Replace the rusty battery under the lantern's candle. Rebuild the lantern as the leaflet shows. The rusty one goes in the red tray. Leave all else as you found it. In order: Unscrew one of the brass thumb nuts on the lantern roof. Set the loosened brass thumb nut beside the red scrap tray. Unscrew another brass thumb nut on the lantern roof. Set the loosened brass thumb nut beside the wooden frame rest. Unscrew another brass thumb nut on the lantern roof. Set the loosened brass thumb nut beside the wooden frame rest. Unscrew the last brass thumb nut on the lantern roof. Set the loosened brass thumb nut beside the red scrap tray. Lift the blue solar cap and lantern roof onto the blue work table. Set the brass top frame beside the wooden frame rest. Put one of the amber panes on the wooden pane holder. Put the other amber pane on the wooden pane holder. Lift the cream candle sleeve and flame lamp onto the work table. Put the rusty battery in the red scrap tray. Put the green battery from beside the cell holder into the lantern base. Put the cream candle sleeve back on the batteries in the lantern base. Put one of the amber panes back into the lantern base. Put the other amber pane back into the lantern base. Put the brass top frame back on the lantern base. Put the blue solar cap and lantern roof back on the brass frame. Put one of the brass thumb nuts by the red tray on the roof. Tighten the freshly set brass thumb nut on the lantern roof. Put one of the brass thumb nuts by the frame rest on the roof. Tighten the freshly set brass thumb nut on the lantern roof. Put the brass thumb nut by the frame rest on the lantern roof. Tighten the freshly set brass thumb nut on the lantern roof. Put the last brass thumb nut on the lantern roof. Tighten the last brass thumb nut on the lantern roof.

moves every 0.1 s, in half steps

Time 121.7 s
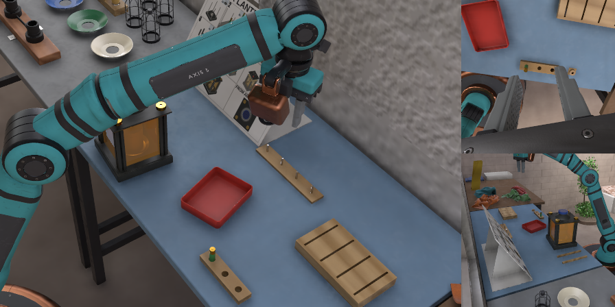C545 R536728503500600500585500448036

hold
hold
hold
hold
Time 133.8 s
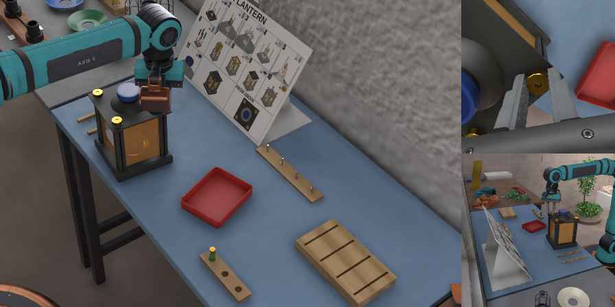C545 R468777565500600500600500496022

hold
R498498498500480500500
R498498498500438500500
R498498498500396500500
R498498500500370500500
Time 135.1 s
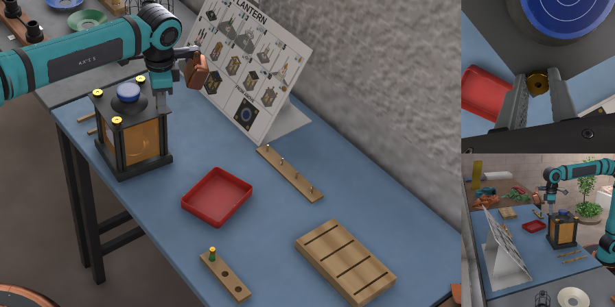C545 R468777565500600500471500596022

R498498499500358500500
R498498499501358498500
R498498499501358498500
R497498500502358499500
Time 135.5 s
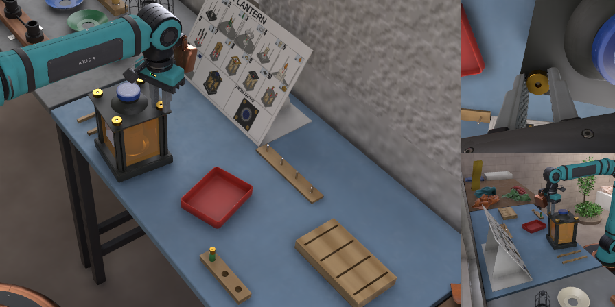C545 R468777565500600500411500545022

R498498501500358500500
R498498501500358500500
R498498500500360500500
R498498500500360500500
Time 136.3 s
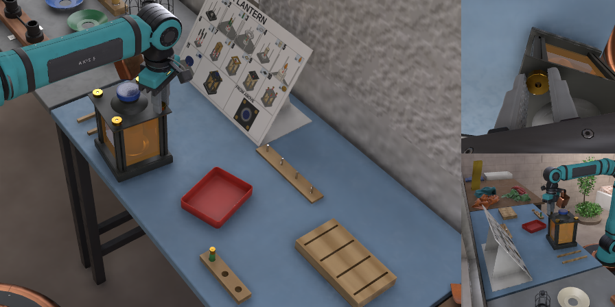C545 R468777565500600500461500408022

R497498499500418500500
R498498500500460500500
hold
hold
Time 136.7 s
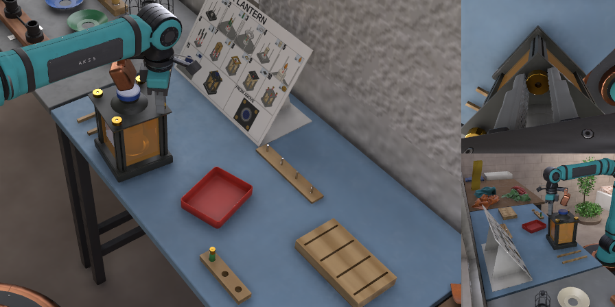C545 R468777565500600500496500400022

hold
R498498500500500500512
hold
hold
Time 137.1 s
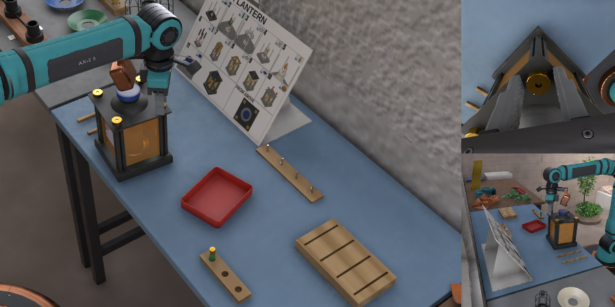C545 R468777565500600500497500400034

hold
R496496498500504500500
R496496498500536500500
R498496498500580500500
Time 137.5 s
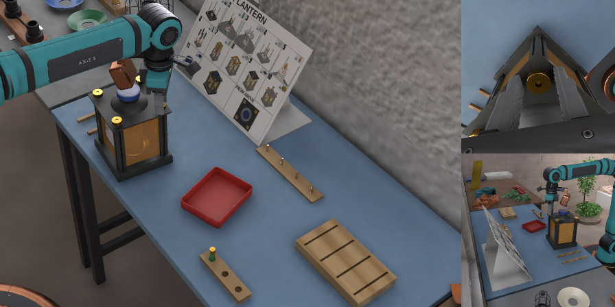C545 R468777565500600500487500401034

R498498498500618500500
R498498498500636500500
R497498499502640499500
R497498499502642499500
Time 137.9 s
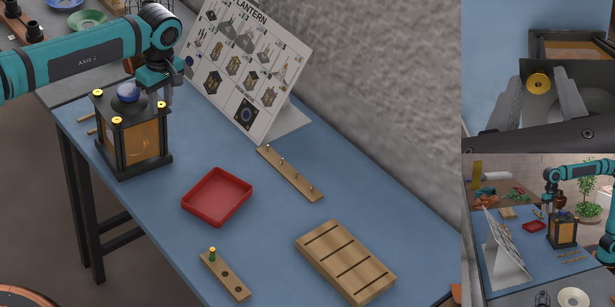C545 R468777565500600500422500437034

R499498499500642500500
R498498499500642500500
R498498499500642500500
R496496499500642500500
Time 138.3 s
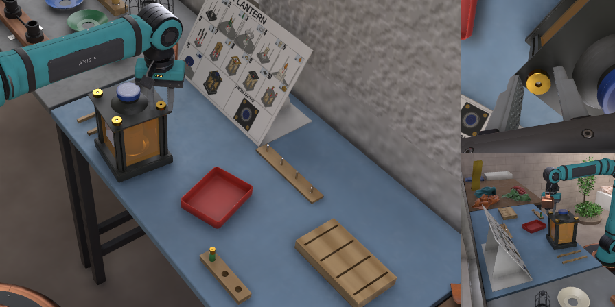C545 R468777565500600500401500514034

R496496498500642500500
R498496499500640500500
R499498498500640500500
R499498498500640500500
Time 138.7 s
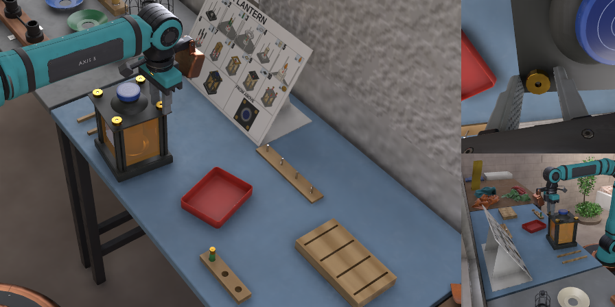C545 R468777565499600500442499582034

R497498500500642500500
R497498501498642499500
R498498499498642499500
R498498500500642500500
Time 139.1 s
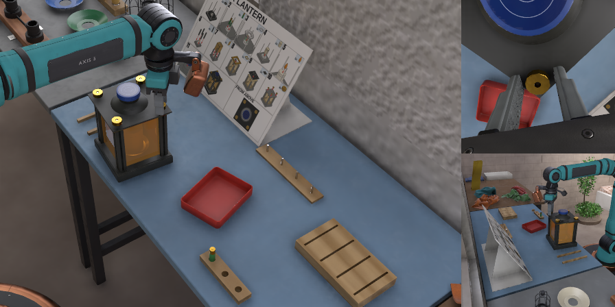C545 R468777565500600500520500598034

R498498498500642500500
R497496499500642500500
R497496499500640500500
R497498500500640500500
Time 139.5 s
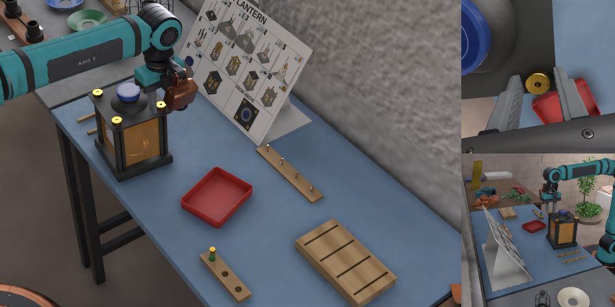C545 R468777565500600501585500553034

R498498499500640500500
R498498499500610500500
R498498500500566500500
hold
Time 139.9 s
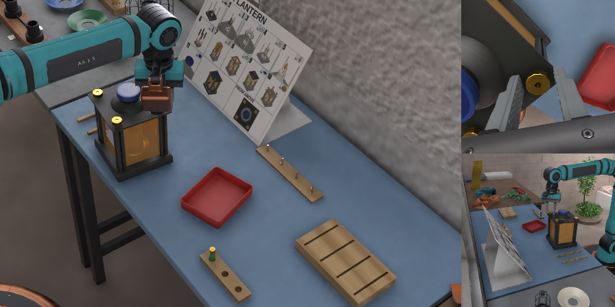C545 R468777565500600501600500497034

hold
hold
hold
R498496498500498500466
hold
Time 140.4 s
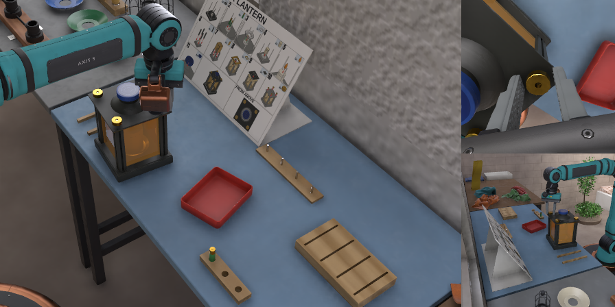C545 R468777565500600500600500496023

hold
R498498498500500500500
R498498498500488500500
R498498498500446500500
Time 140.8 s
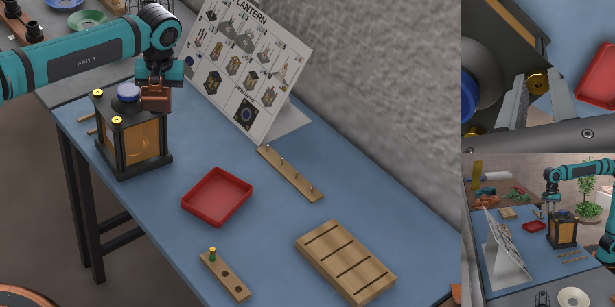C545 R468777565500600501600500500022

R498498498500402500500
R498498498500372500500
R498498500500362500500
R498498499500360500500
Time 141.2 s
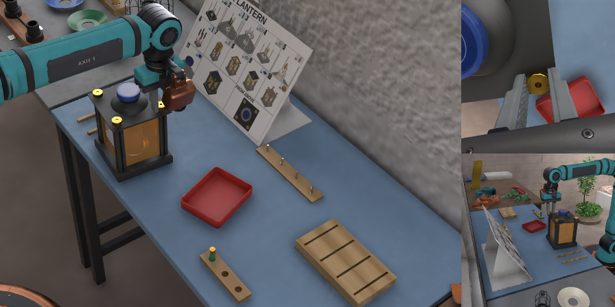C545 R468777565500600501576500565022

R498498499498360499500
R499498499499358499500
R499496498499358498500
R497498499500358500500
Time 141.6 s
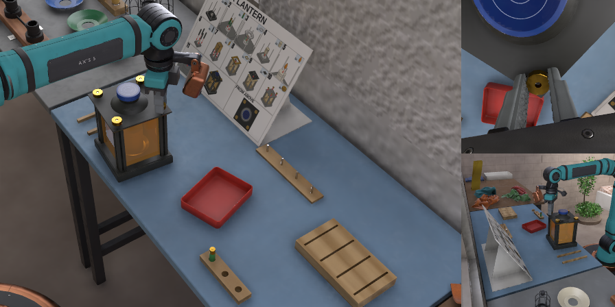C545 R468777565500600500505500600022

R498498500500360498500
R498498500500358498500
R498498500500358498500
R498498499500358500500
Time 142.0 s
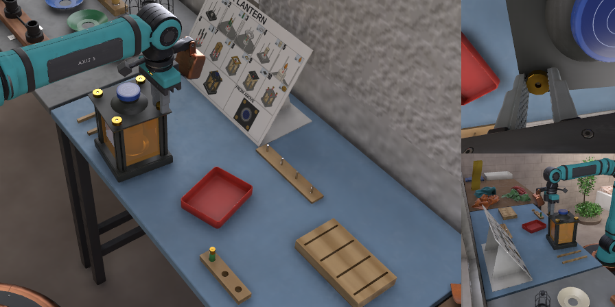C545 R468777565500600500431500572022

R498496499500360500500
R497498500500360500500
R498498501500358500500
R498498501500358500500
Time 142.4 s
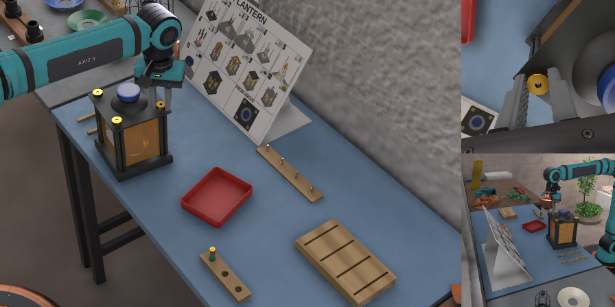C545 R468777565500600500400500499022

R498498500500358500500
R498498500500358500500
R498498499500358500500
R497496501500358500500
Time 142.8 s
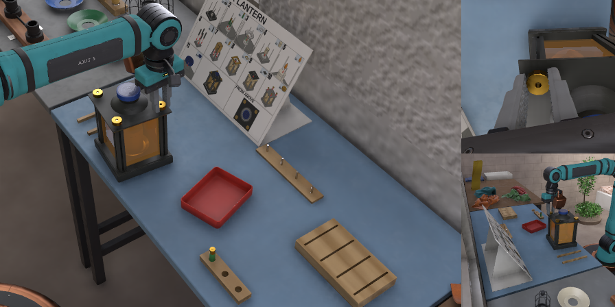C545 R468777565500600500432500427022

R497496500500358500500
R497496500500370500500
R497496499500408500500
hold
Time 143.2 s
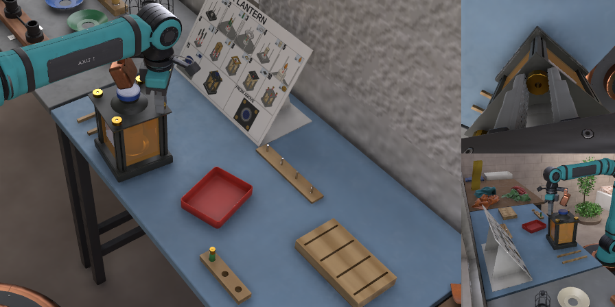C545 R468777565500600500493500400022

hold
hold
hold
R496498500500500500512
hold
